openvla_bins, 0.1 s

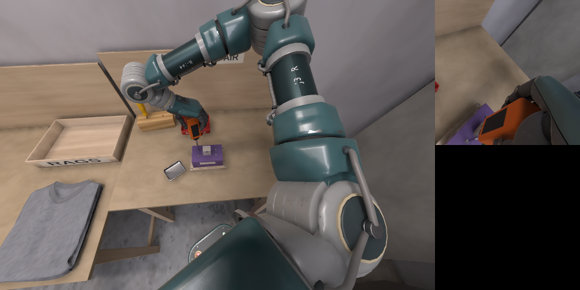R -91 -79 534, 2 57 82, 95 -28 17, 36, tips 13 20 124, 21 70 125, 3 72 126, -13 70 122, -28 68 109. Base. Head -35 56. Camera 651, 0 -55 -83

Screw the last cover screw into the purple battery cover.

128 129 130 128 128 128 55 128 128 128 128 128 128 128 128 128 128 128 128 128 128 128 128 128 128 128 128
